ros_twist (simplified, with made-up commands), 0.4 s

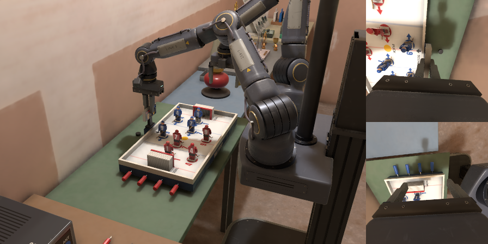R 330 -228 182, 0 0 -100, -100 3 0, 103. L 550 36 134, 0 0 -100, 100 -2 0, 12. Base. Camera -45 1136 746, 34 -81 -47, -92 -38 0

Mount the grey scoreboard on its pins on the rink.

right_twist: {linear: {x: 0.000, y: 0.000, z: 0.000}, angular: {x: 0.00, y: 0.00, z: 0.00}}
right_gripper: {position: 0.103}
left_twist: {linear: {x: 0.000, y: 0.000, z: -0.017}, angular: {x: 0.00, y: 0.00, z: 0.00}}
left_gripper: {position: 0.000}
cmd_vel: {linear: {x: 0.000, y: 0.000}, angular: {z: 0.000}}
